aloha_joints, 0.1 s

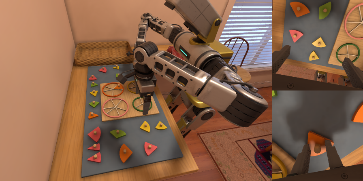R joints 105 67 -123 137 -100 73 -81, 292 -239 876, 0 0 -100, -49 -87 0, 31. L joints 120 55 -101 108 -69 98 -127, 400 238 1077, 0 0 -100, 0 -100 0, 110. Torso joints 396. Base. Camera 531 640 1497, -19 -73 -66, -97 22 4
[2.098, 0.959, -1.767, 1.890, -1.211, 1.703, -2.216, 1.00, 1.838, 1.171, -2.151, 2.397, -1.751, 1.268, -1.411, 0.28, 0.396, 0.000, 0.000, 0.000]

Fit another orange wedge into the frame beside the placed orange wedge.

[2.098, 0.959, -1.768, 1.890, -1.212, 1.703, -2.216, 1.00, 1.837, 1.167, -2.150, 2.398, -1.751, 1.267, -1.406, 0.00, 0.396, 0.000, 0.000, 0.000]
